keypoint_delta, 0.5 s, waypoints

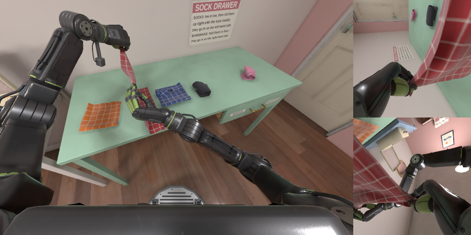R -133 248 303, -44 -47 77, -87 0 -50, 0, tips 16 49 123, 22 56 127, 4 51 126, -13 47 122, -27 49 110. L -260 242 617, -30 60 74, -93 0 -37, 0, tips 15 -43 125, 23 -54 127, 4 -49 124, -13 -47 122, -27 -49 110. Base. Head 0 52. Camera 720, 0 79 61, 100 0 0

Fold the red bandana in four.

R466534485t504529483i497475489m502490494r500501500l500501500 L466533488499503498499503498t504466482i496522490m501508496r500499500l500500500 B500500500
